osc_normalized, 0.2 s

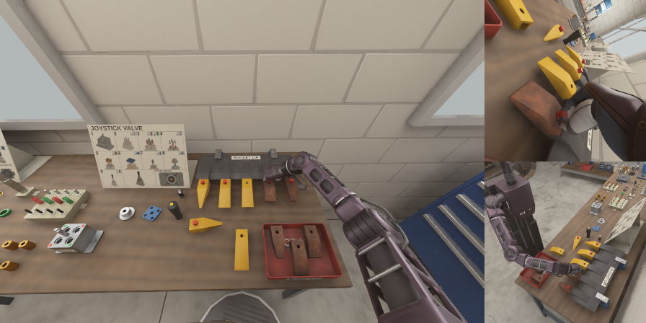R 583 8 83, 33 9 -94, -26 97 0, 2, tips 12 30 104, 13 52 105, 5 37 55, -8 33 50, -18 34 44. Base. Camera 130 18 651, 68 17 -71, 25 -97 0

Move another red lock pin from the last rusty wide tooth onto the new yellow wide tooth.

[0.000, 0.000, 0.000, 0.000, 0.000, 0.000, 0.99, 0.006, 0.008, -0.013, 0.006, -0.006, -0.012, 0.000, 0.001, -0.009, 0.000, 0.007, -0.004, 0.000, 0.000, 0.000, 0.000, 0.000, 0.000]
